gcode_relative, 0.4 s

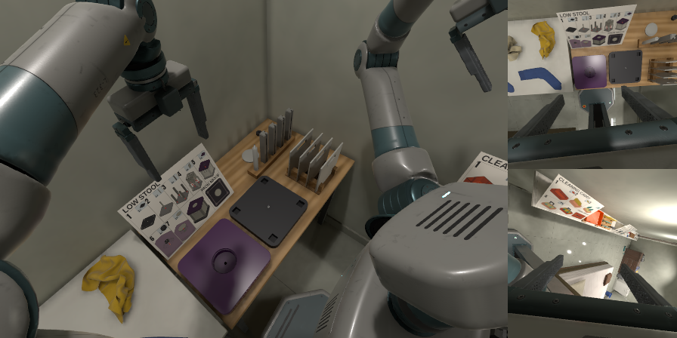R 27 -442 777, -75 3 -66, -66 -6 75, 128. L 523 -16 650, 0 0 -100, 0 -100 0, 128. Base. Camera 186 161 1018, 39 -48 -79, -81 -58 -5

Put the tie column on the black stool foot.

T1 G91 G1 X45.2 Y50.1 Z-15.2 A-15.2 B6.7 C-31.6 S128.0
